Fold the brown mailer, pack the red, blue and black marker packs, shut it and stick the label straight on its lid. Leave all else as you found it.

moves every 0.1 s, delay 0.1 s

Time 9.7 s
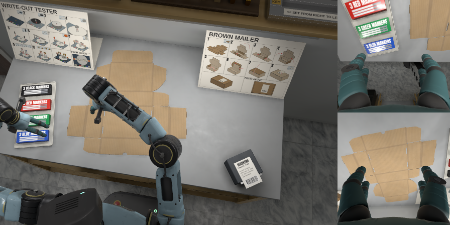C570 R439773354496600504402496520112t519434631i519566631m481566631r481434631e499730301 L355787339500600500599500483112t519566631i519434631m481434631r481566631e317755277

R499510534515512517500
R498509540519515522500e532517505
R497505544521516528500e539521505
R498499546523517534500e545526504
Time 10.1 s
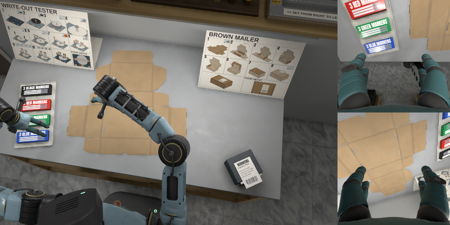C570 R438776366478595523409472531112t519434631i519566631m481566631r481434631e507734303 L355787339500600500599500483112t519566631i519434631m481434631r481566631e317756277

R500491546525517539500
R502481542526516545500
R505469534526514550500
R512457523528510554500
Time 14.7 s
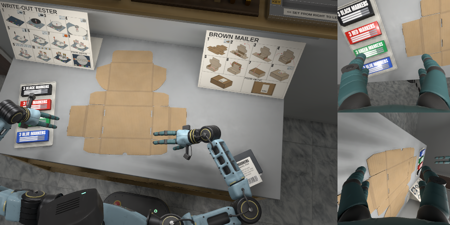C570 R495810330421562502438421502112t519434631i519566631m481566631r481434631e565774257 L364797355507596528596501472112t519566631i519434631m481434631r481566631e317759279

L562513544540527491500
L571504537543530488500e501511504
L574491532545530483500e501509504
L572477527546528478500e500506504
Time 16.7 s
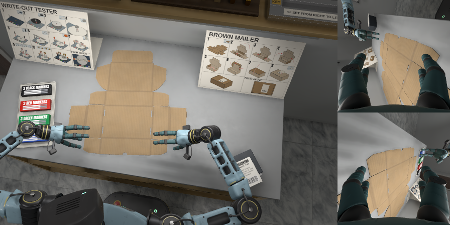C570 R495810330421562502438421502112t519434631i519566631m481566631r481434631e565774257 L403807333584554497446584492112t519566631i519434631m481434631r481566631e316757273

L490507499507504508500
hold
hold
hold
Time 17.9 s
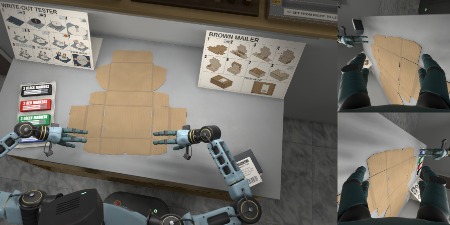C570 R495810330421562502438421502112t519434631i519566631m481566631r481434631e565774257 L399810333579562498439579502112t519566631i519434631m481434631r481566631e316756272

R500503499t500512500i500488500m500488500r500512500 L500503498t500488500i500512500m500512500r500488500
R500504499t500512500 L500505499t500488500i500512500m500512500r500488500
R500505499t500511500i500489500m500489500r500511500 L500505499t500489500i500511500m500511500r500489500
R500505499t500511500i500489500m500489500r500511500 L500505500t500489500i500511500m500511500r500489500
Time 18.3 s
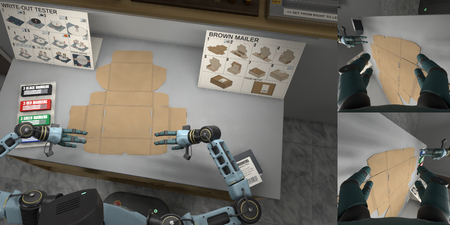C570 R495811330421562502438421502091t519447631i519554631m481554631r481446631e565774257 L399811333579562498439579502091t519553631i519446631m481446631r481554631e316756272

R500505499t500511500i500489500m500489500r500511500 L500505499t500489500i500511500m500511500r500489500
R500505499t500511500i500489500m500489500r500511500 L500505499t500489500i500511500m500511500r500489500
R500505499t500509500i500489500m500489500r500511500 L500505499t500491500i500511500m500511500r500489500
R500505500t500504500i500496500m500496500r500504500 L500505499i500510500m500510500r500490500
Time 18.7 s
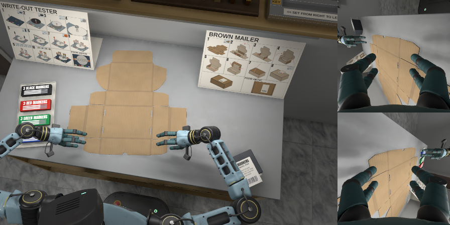C570 R495813330421562502438421502066t519460631i519542632m481542632r481458632e565774257 L399813333579561498439579502066t519540631i519458631m481458631r481542631e316756272

R500505500t500503500i500496500m500496500r500504500 L500505499500501500500i500503500m500503500r500497500
R500505500 L500505499t500493499i500510499m500510499r500490499
R500505499t500508499i500488499m500488499r500512499 L500505499t500499500i500500499m500500499r500500499
R500505499t500503499i500496499m500496499r500504499 L500505499i500499500m500499500r500501500
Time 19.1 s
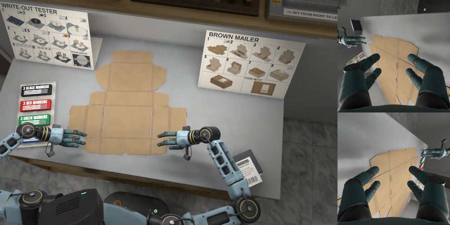C570 R495815330421562502438421502057t519464631i519537631m481537631r481463631e565775257 L399815333579561497439579502052t519534631i519466631m481466631r481534631e316757273

R500507499t500499500i500500499m500500499r500500499 L500506499
R500514499i500504500m500504500r500496500 L501514499
R499522499 L501522499
R498526499 L502525499
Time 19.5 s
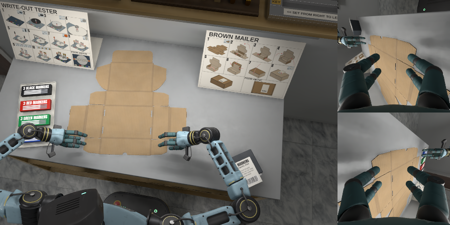C570 R495818330421562502438421502057t519463631i519537631m481537631r481463631e564776257 L399818333579561497439579502057t519537631i519463631m481463631r481537631e316759274

R497524499 L503523499
R493516499 L506516499
R490508499 L511508499
R488502499 L512503499
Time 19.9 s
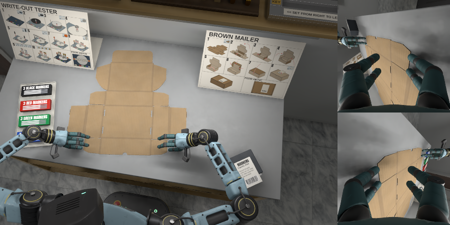C570 R493824330421562502438421502058t519463631i519537631m481537631r481463631e563778258 L401824333579561497439579502057t519537631i519463631m481463631r481537631e317761276

R489498499 L512498499
R490493499 L510493498
R491489498500500501500t500502500 L510489498t500499500
R494488493500502502500t500504500i500496500m500496500r500506500 L511488497499501499500t500496500i500504500m500504500r500494500
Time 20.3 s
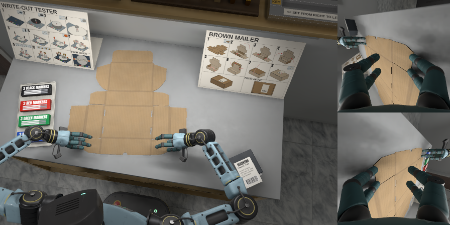C570 R491823330422563502437422502063t519458631i519537631m481537631r481458631e563778259 L403823333578563497437578502063t519542631i519463631m481463631r481542631e317762277

R498489486500503502500t500510499i500490499m500490499r500513499 L512489495500503498500t500490499i500509499m500509499r500487499
R502492477500505502500i500491499m500491499 L516492492500505498500i500509499m500509499
R504494471500506502500 L519494490500507498500
R504496468500507503500t500510500r500513500 L522495490500508497500
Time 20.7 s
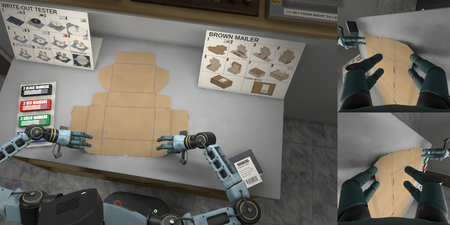C570 R493820325423564506437423505052t519460630i519529630m481529630r481460630e566774252 L405820331577564495437577505053t519540630i519471631m481471631r481540630e317762278

R504496467500507503500t500510500i500497500m500497500r500514500 L522496489499508497500t500490500i500502500m500502500r500486500
R503496470500507503500t500511500i500496499m500496499r500515499 L522496490499507497500t500489500i500503499m500503499r500485499
R501496474500506503500t500509500i500499500m500499500r500512500 L521496490499506497500i500503499m500503499
R497495482t500506500i500503500m500503500r500508500 L519494492t500491500i500499500m500499500r500488500
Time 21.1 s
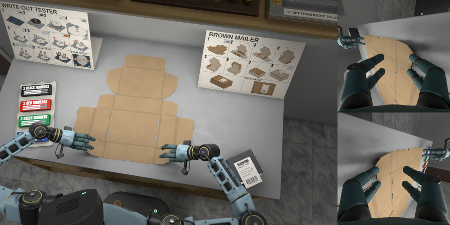C570 R496818316424564513437423509046t519464630i519526630m481526630r481464630e568767241 L409819329576564489436577509049t519539630i519474630m481474630r481539630e318765280

R493494490t500503501i500505501m500505501r500505500 L516494494500503496500t500494500i500496500m500496500r500491500
Rt500502501i500506501m500506501r500503500 L513495496t500496501i500494501m500494501r500494501
Ri500505501m500505501 Li500494501m500494501r500495501
R492500499500500504500t500502500i500504500m500504500r500503500 Lt500497501r500495501
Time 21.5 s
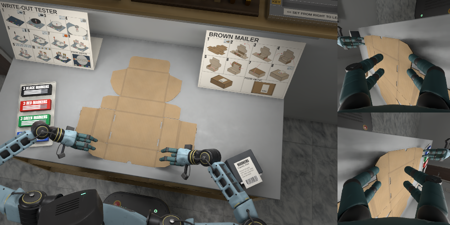C570 R496817314424564513437423511053t518462631i519531631m481531631r481462631e568765239 L411817328575564487436576511054t519539631i519469631m481469631r481540631e318765281

R493501499i500503500m500503500 Lt500496500i500496500m500496500r500495500
Ri500503500m500503500r500504500 Li500498500m500498500
Lt500492500i500503500m500503500r500489500
Ri500500501m500500501r500506500 Lt500487499i500509499m500509499r500483499
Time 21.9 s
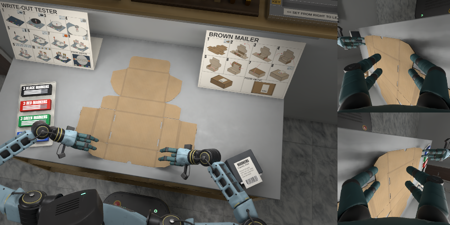C570 R496816314424564513437423511058t518460630i519535631m481535631r481460630e568765239 L412816328575564487437577511059t519542631i519466631m481466631r481542631e318765282

R493500499t500508500i500496500m500496500r500509500 L509501497t500484499i500514498m500514498r500478498
R489494500t500509500i500494499m500494499r500512500 L514494496t500487499i500509498m500509498r500481498
R483487501i500494499m500494499 L520487494t500493500i500501500m500501500r500490500
R476483502t500507501i500498500m500498500r500509501 L527484493t500500501i500494501m500494501r500497501
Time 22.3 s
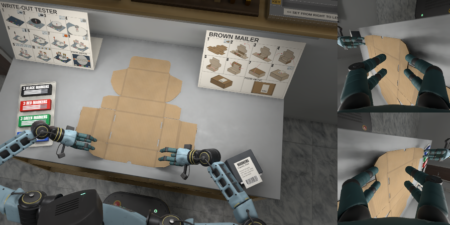C570 R495814314424564514437423511051t518463630i519530630m481530630r481463630e568765239 L413814328576564487437577511034t519528629i519477629m481477629r481528629e318765282

R470484504t500503500i500502500m500502500r500505500 L531485493t500505502i500492501m500492501r500503502
R465489504t500500501i500504501m500504501r500501501 L533490492t500508502i500492501m500492501r500506502
R463494505t500496501i500504500m500504500r500497501 L533495492t500510502i500494501m500494501r500509502
R464499505500500505500i500503500m500503500r500494502 L532500493498500496500
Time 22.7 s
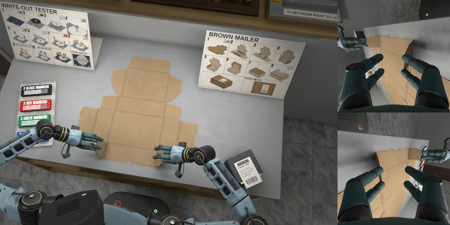C570 R487809315424563514438423511042t518474629i519532631m481532631r481474629e568767243 L422809327577563487438578511039t518524629i519469631m481469631r481524629e320768286

R466503504501500507500i500503500m500503500r500491502 L531504493498500494500t500511502i500497500m500497500r500510502
R467507504501500508500t500489502r500489502 L531507493498500493500t500512502i500497500m500497500r500511502
R468510504501500508500 L531510493498500493500r500512502
R469514504501500507500 L530514493498501493500e511515515
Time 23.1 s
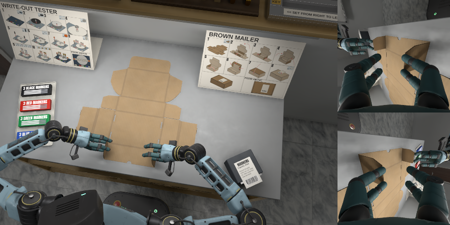C570 R477809317420558514443418510042t519477629i519535631m481535631r481477629e567772249 L431809325580558487443581510042t518523629i519466631m481466631r481523629e323773291

R472518503501500507500t500487502i500501500m500501500 L528518493498500493500e511516513
R475518503501500507500r500492501 L526517494499500493500t500505501i500498500m500498500r500509501
R478520501501500507500t500497500i500502500m500502500r500493500 L522519494499500493500r500507501
R483520501502500506500r500494500 L516520495499500494500
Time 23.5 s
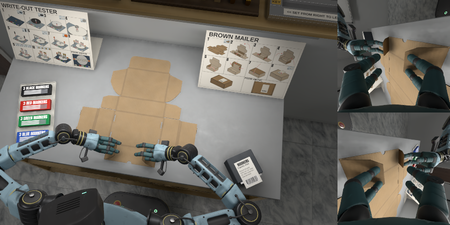C570 R468815319416552514449414509055t518464631i519535631m481535631r481465631e565778253 L440815323584552485449585509056t518537631i519464631m481464631r481537631e327778295

R487519501502500506500r500495500 L511520497499500494500r500504500
Lr500502500
R498504499 L501504499
R508487498499500497500 L493487500501500503500
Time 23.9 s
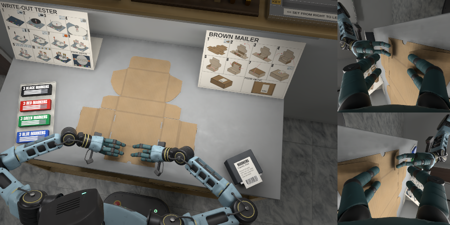C570 R465819319413547515453412508057t518463631i519536631m481536631r481461631e563782254 L442819323587547484453588508057t518537631i519464631m481464631r481539631e328782295

R519474496498500493500 L482473502502500507500r500499500
R537468493498500489500r500500501 L463468506502500511500
R553472494498500488500 L448472512502500512500
R563482506499500490500r500502500 L442482528502500510500r500499500
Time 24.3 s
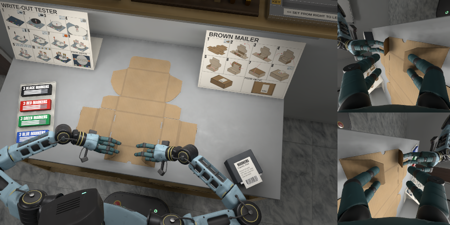C570 R474811318418555514446417510057t518463631i519537631m481537631r481461632e566774250 L434811325582555486445583509057t518537631i519464631m481464631r481539631e324774292

R567492524499500493500 L445492545501500507500r500498500
R562499542499500495500 L455499560501500505500
R555503556 L467503570
R546504565e488516544 L478504575
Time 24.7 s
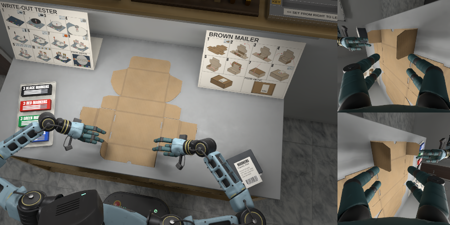C570 R494810328422561514440421511057t518463631i519537631m481537631r481462631e567772250 L418810341578561486440579510057t518537631i519464631m481464631r481537631e324772292

R539505569 L486505578
R533506572 L492506579
R528508574 L498508580
R523513576 L503513579
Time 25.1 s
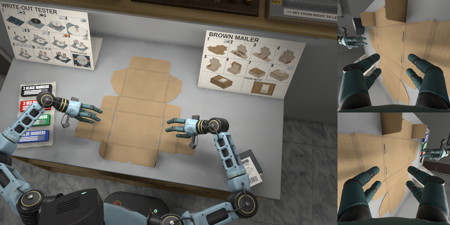C570 R506811350422561513440421510057t518463631i519537631m481537631r481463631e561777267 L415811365578561486440579511057t518537631i519464631m481464631r481537631e335778306

R518516572 L507516574
R511513552 L507514552
L505508529
hold
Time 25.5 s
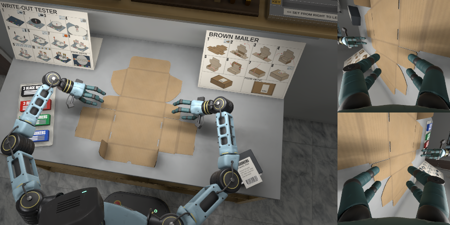C570 R511816369422561513440421511057t518463631i519537631m481537631r481463631e549779284 L416816385578561485440579510057t518537631i519464631m481464631r481537631e352780318

R500500501
hold
hold
hold
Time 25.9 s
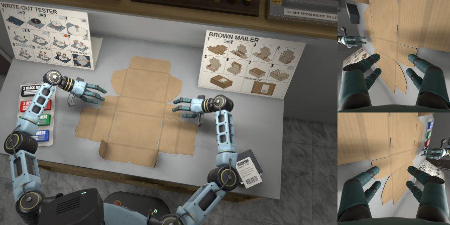C570 R511816369422561514440421511057t518463631i519537631m481537631r481463631e548779285 L417816385578561486439579511057t518537631i519464631m481464631r481537631e353779319

hold
hold
hold
R499499498
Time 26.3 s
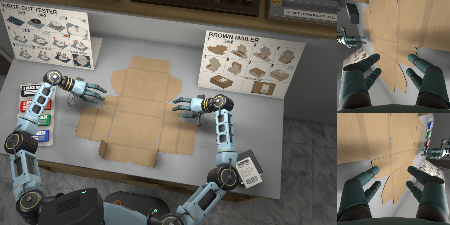C570 R511816369422561514440421511057t518463631i519537631m481537631r481463631e548779285 L417816386578562487439579511057t518537631i519464631m481464631r481537631e353779319

hold
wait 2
R499510499 L499510499
R498521500500499499500 L499520499
R497526500 L500526499
